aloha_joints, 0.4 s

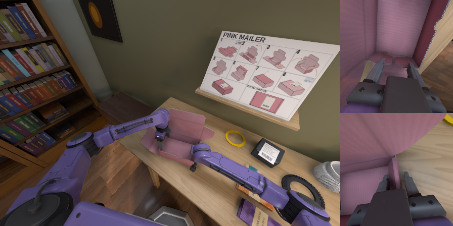R joints 44 33 105 110 -130 -99 109, 496 -74 38, 53 -2 -85, -9 -100 -4, 42. L joints 57 38 111 99 -76 -115 -2, 490 143 82, 0 0 -100, -99 10 0, 64. Torso joints 748. Base. Camera 126 17 707, 69 16 -71, 22 -98 0
[0.999, 0.667, 1.944, 1.736, -1.332, -2.011, -0.037, 0.68, 0.774, 0.573, 1.839, 1.913, -2.262, -1.725, 1.902, 0.45, 0.748, 0.000, 0.000, 0.000]

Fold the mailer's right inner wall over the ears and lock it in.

[0.985, 0.662, 1.943, 1.724, -1.359, -1.992, -0.055, 0.68, 0.777, 0.590, 1.830, 1.911, -2.258, -1.722, 1.890, 0.25, 0.748, 0.000, 0.000, 0.000]
